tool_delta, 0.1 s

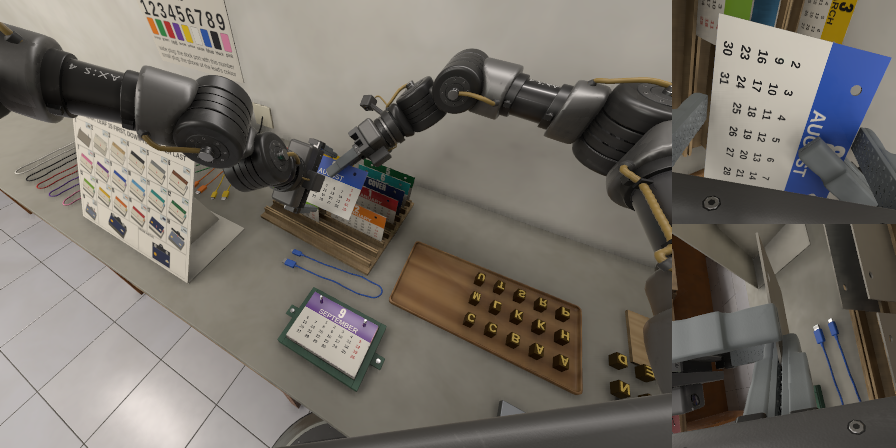R -4 373 463, -79 59 -18, 38 69 61, 1. L -32 389 449, 38 69 61, 36 -72 59, 110. Base. Head -6 50. Camera 583, 0 76 65, 100 0 0

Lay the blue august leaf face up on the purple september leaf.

R500500500500500500499 L501500500500499501487 B500500500 E500500
